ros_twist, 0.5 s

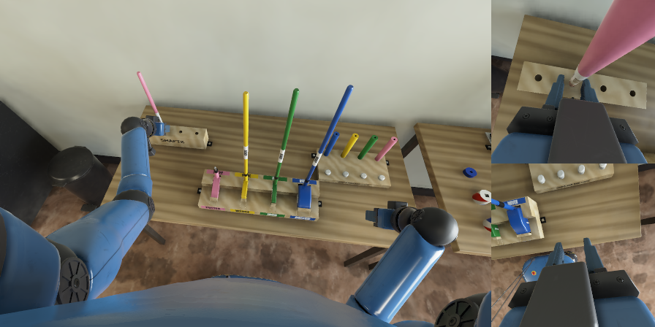R 377 -350 188, 41 0 -91, 0 -100 0, 41. L 703 424 94, 65 0 -76, 0 -100 0, 35. Base. Camera 98 8 872, 52 6 -85, 11 -99 0

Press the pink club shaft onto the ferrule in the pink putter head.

right_twist: {linear: {x: 0.000, y: 0.000, z: 0.000}, angular: {x: 0.00, y: 0.00, z: 0.00}}
right_gripper: {position: 0.041}
left_twist: {linear: {x: 0.000, y: 0.001, z: 0.001}, angular: {x: 0.00, y: 0.00, z: 0.00}}
left_gripper: {position: 0.000}
cmd_vel: {linear: {x: 0.000, y: 0.000}, angular: {z: 0.000}}
